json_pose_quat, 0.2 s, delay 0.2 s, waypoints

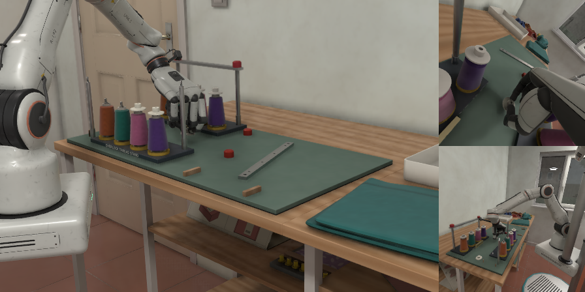R 443 429 39, 0 0 -100, 62 -79 0, 2, tips 24 48 155, 26 79 157, 9 62 95, -14 57 85, -30 57 77. Base. Camera 281 -1173 466, 15 95 -28, 99 -17 -3
{"arm": {"position": [0.443, 0.429, 0.039], "rotation": [0.001, -0.945, -0.328, 0.002], "gripper": 0.002, "thumb": [0.024, 0.048, 0.155], "index": [0.026, 0.079, 0.157], "middle": [0.009, 0.062, 0.095], "ring": [-0.014, 0.057, 0.085], "little": [-0.030, 0.057, 0.077]}, "base": [0.000, 0.000, 0.000]}

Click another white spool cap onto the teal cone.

{"arm": {"position": [0.391, 0.428, 0.100], "rotation": [0.000, -0.917, -0.399, 0.000], "gripper": 0.000, "thumb": [0.026, 0.059, 0.150], "index": [0.027, 0.070, 0.152], "middle": [0.009, 0.063, 0.089], "ring": [-0.014, 0.059, 0.080], "little": [-0.030, 0.059, 0.073]}}
